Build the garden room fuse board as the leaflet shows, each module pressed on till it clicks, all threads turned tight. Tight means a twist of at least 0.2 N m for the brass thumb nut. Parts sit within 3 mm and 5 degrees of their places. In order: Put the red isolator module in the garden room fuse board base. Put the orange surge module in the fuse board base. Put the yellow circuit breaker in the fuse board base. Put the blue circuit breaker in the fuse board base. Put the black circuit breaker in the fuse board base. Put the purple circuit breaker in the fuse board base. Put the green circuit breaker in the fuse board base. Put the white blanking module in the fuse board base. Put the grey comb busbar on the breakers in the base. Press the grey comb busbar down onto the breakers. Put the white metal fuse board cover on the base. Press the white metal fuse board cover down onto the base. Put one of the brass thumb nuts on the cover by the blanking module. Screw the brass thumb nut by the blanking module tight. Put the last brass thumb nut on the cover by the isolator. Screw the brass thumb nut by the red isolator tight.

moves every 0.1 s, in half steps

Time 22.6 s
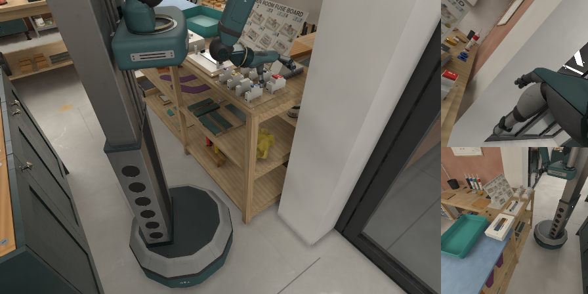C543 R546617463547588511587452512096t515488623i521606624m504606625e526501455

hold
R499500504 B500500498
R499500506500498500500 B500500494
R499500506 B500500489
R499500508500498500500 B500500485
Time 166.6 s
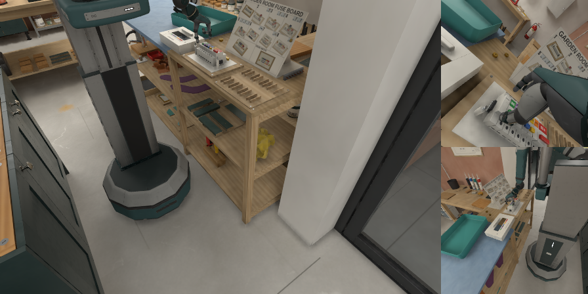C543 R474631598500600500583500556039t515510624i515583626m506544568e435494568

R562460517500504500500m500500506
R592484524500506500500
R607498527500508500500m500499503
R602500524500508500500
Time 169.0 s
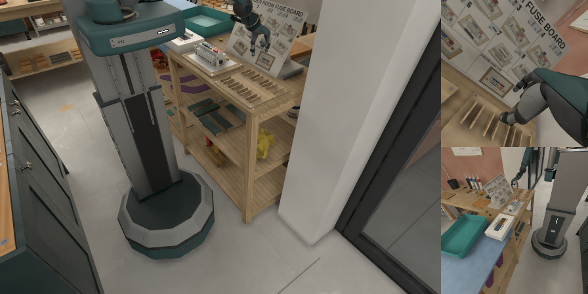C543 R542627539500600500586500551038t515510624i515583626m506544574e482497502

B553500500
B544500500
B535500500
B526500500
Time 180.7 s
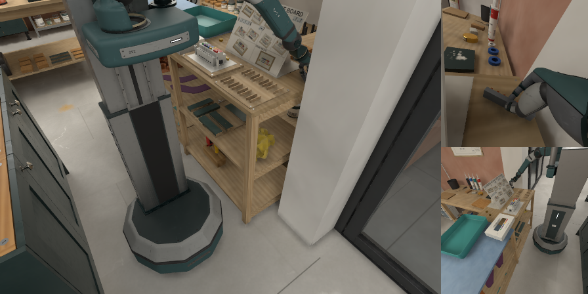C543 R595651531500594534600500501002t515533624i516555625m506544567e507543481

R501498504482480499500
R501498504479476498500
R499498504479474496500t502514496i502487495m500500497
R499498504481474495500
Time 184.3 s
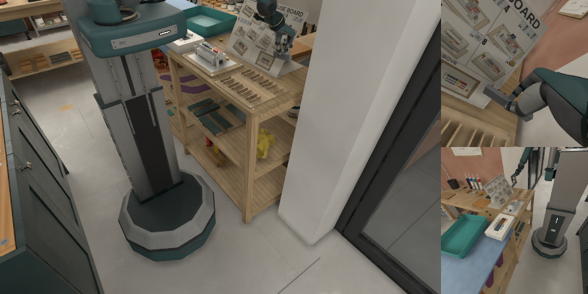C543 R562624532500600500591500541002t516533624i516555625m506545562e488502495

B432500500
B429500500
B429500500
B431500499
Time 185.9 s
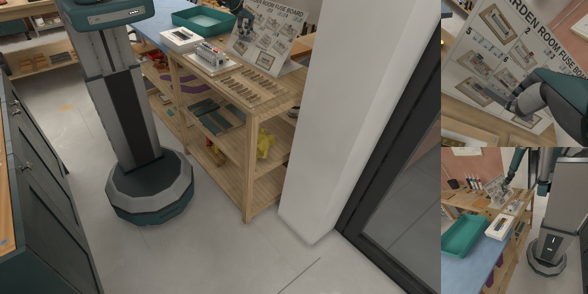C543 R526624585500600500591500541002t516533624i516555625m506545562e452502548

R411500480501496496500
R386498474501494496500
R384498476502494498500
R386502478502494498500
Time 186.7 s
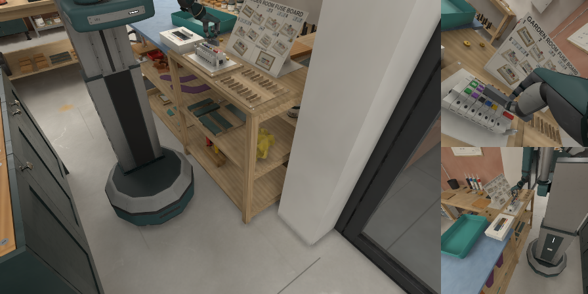C543 R486624576506600503588494547002t516533624i516555625m506545562e442487549

R395514480504492497500
R426544487502494500500
R462568495500496500500
R488554500
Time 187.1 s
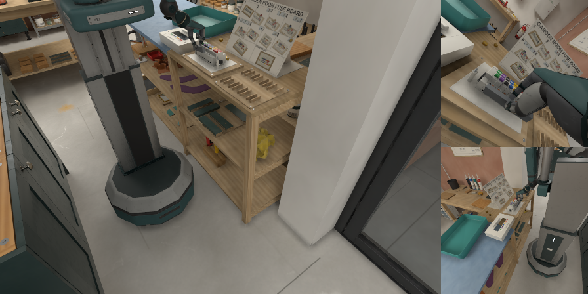C543 R468632572508600504585491552002t516533624i516555625m506545562e444494554

R496522501
hold
hold
hold
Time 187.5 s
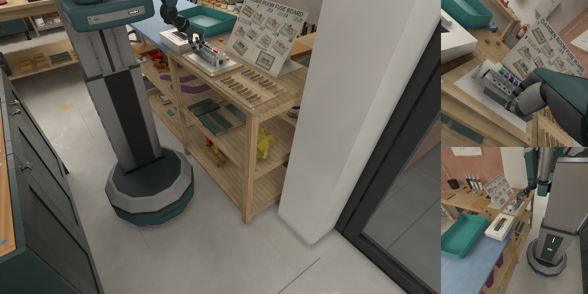C543 R467635572508600504585491552002t516533624i516555625m506545562e446497555

hold
hold
R502498502
hold
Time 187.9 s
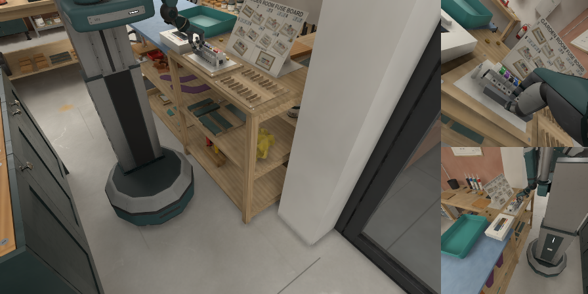C543 R467635573507600504585491552002t516533624i516555625m506545562e446497555

hold
hold
R498500498
R498510498
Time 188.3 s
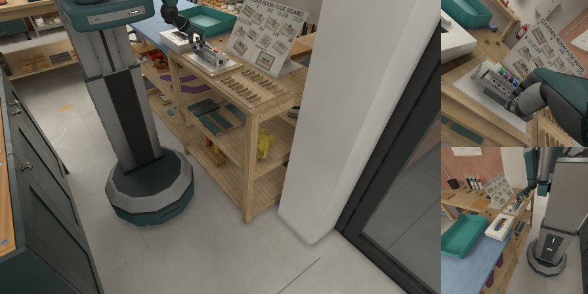C543 R467635573507600504585491552002t516533624i516555625m506545562e445497555

R498528498
R500538498
R500538498
R500530498
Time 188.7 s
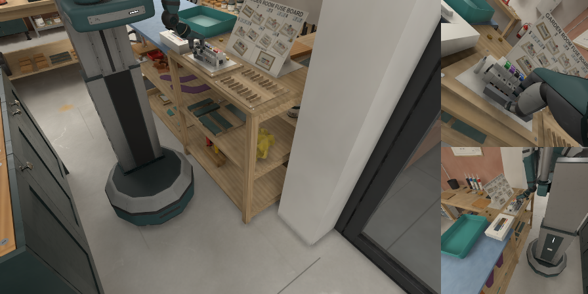C543 R467643572507600504585492552002t516533624i516555625m506545562e448504557

R500522500
R500518500t502515495i502488495
R498518500
R500512500
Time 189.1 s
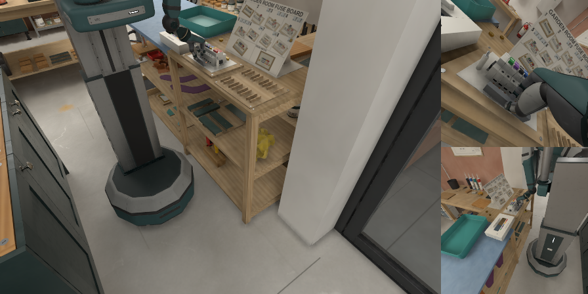C543 R467646573507600504585491552002t516533624i516555625m506545562e450509558

R500506500
hold
hold
R500500498
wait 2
R497500496
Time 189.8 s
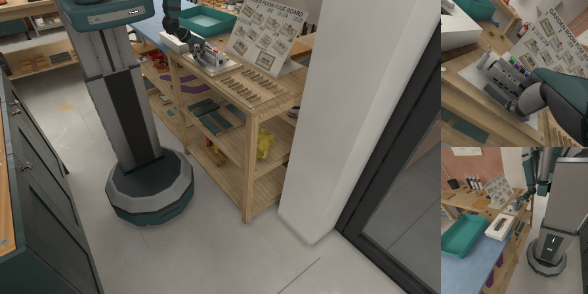C543 R467647573507600504585491552002t516533624i516555625m506545562e450509558

hold
R500500498
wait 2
Rt501511497i501491497
Rt500504499i500497499
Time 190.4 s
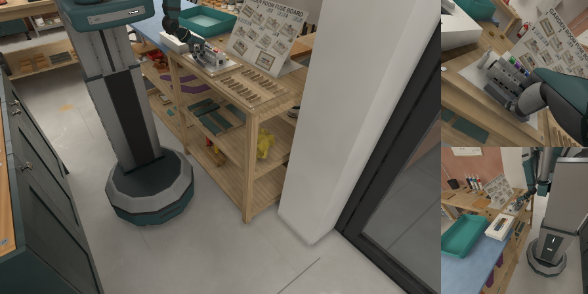C543 R467647572507600504585491552002t516533624i516555625m506545562e450510558

Rt500499500i500501500
Rt500497500i500503500
Rt500497500i500503500
hold
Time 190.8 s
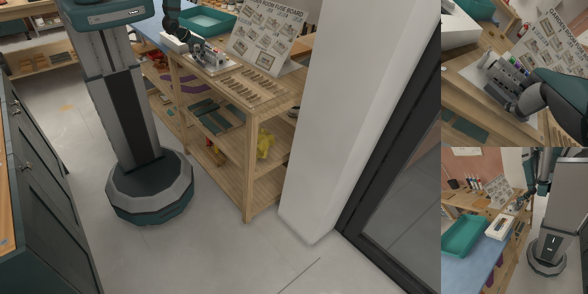C543 R467647572507600504585491552005t516531624i516557625m506545562e450510558

Ri499504500m500500501
Rt500501500m500499505
Ri499503500m500499504
Rm500499507
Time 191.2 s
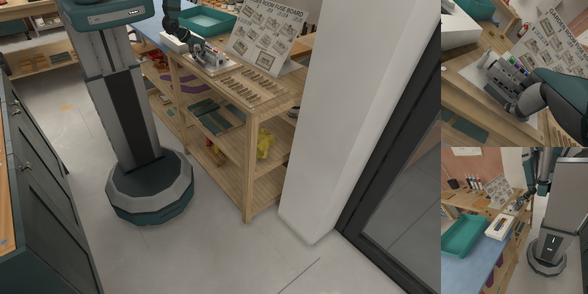C543 R467647572508600504585491552008t516531624i515562625m507544566e450509558

Rt499500500m500500503
hold
Rm500500502
hold
Ri500501500
Rm500500502
Rm500500502
hold
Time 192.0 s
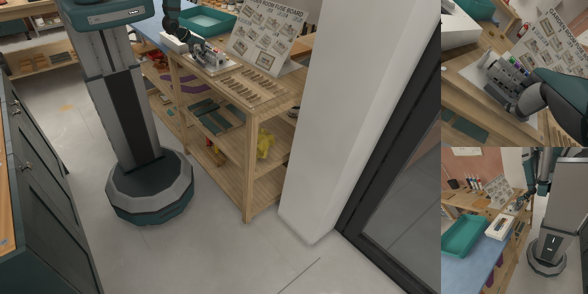C543 R467647572508600504585491552007t515531624i515562625m507544572e450510558

Rm499500502
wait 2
R500486500m500500501
R498474500t500504500i500496500
R489474494503500495500
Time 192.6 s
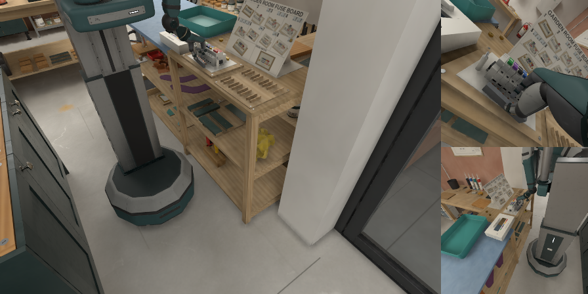C543 R467644572508600504585491552007t515531624i515562625m506543574e449507557

R479484486506500491500t500504500i500495500
R470494479508502486500t500504500i501495500
R467500477510502486500t500504500i501495500
R477502484506500489500t500504500i501495500
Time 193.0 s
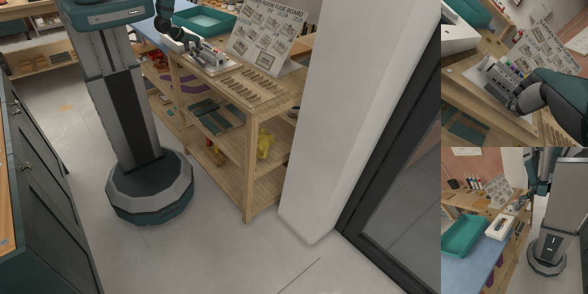C543 R462642569516598510584482551000t515536624i516556626m506543574e451510558

Rt500504500i501495500
Rt500504500i500496500
Rt500504500
Rt500502500i500496499
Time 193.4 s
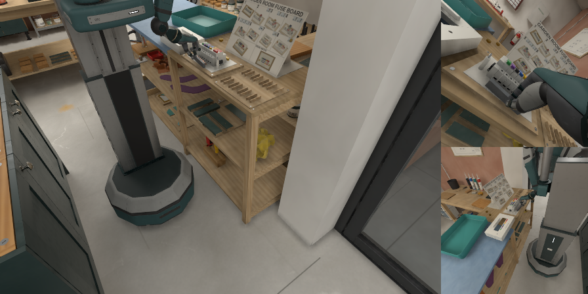C543 R461643568518598510584479551000t515540625i516552626m506543574e451512558

Rt500506498i501492498m500500499
R500502500502500500500t500505498i501494498m500500497
R498514500503500495500
R498528498506500491500m500500497
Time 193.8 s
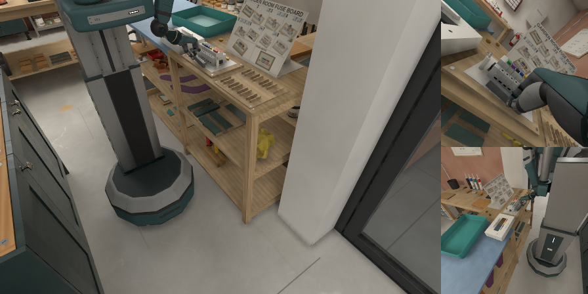C543 R461644568520597512583477550000t515540624i517551625m506543571e452514558

R498536498508500488500m500500497
R498534498508500488500t501504499i501496499
R498522498m500500498
Rt500504499
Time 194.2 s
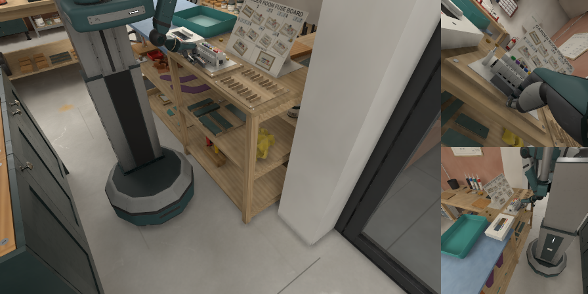C543 R461650568526595516582470549000t515540624i517551626m506544569e454526559

hold
hold
R507500505
R514500508t500504499i500497499
R516500511t500503498
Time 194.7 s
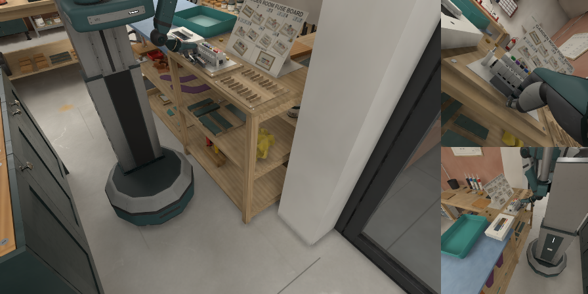C543 R462650569526595516582470549000t515540625i517551626m506544568e454526559

R516498511
R516498511i501497499
R516500511i501498499
R514500510
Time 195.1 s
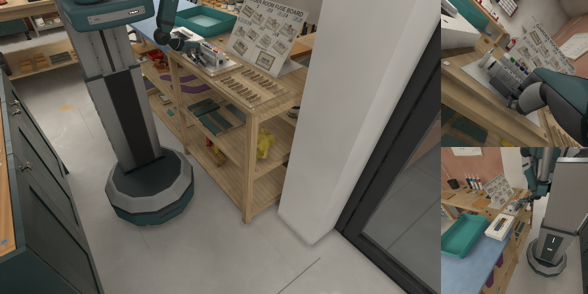C543 R466650571526595516582470549000t515538624i517549625m506544568e453524560

R512500508
R509500506500500498500
R509500506
R509500506t500504499
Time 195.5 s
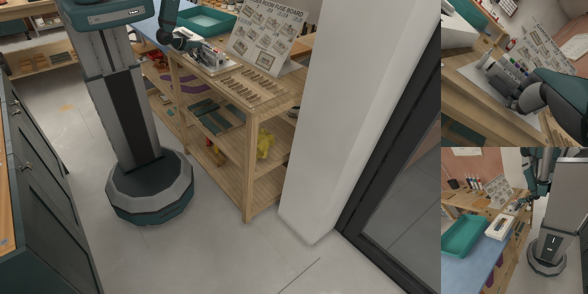C543 R468650573526595516581469549000t515538624i518548625m506544568e453524560

R507498505500500500500i500501500
R505500503
hold
R500500500
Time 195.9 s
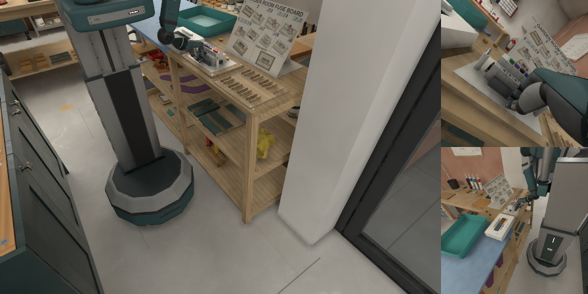C543 R469650574526595516581469550000t515537624i518548625m506544568e453523560

Rt500504498
hold
Ri500502500
R495498497t500502499i500503501
R486496490499500504500t500497500i499511502m500500503
R481484487494500509500t500491500i499517502m500500505
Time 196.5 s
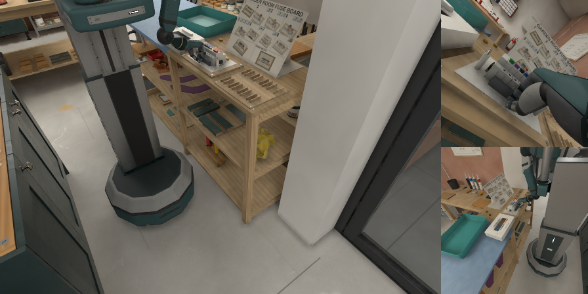C543 R468650573526595516582470550000t515537624i518550625m506543569e453523560

R486464490489500516500t500489500i499517501m500500506
R495444495486500523500t500492500i498512499
R505430503484500525500i498505499
R514420510484500525500t500500501i499502500
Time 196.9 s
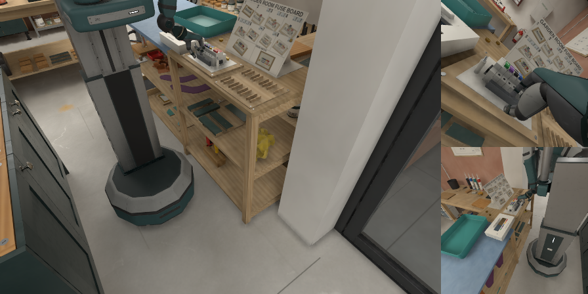C543 R466640572512599507585486552013t515527624i516566626m506543575e449504557

R523412516486500523500i499500500
R521428514491500516500
R512462508496500509500t500501500
R505490503
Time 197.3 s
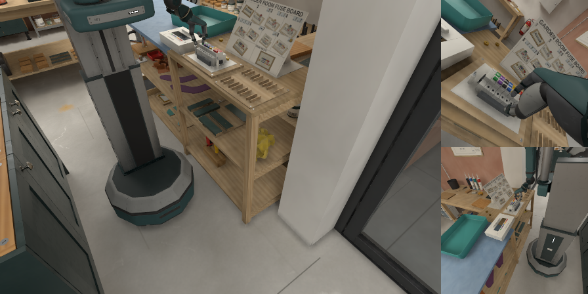C543 R469626574500600500585500552013t515528625i515566626m506543575e439486551

hold
Rt500501500
hold
Ri500501500
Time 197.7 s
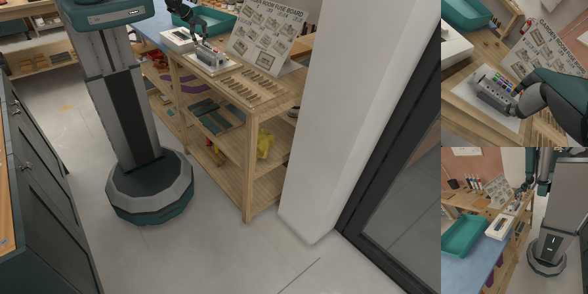C543 R469626574500600500585500552012t515528624i515566626m506543575e439486551

Rt500496501i500507501m500500504
Rt500484502i500519502m499502519
Rt500470501i502531500m498523542
Rt501468499i505532497m497555545
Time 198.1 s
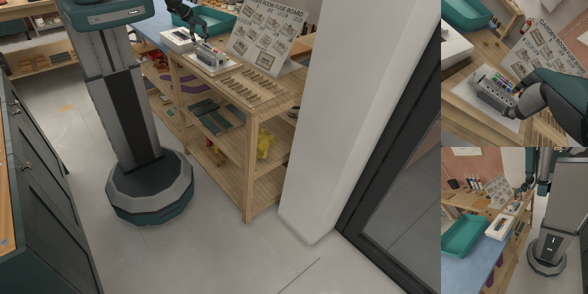C543 R469626574500600500585500552035t514515626i515584628m505545595e439486551

Rt501473497i505523496m499554531
Ri504512497m500538510
Ri502504499m501519500
Rt500497499m500510499
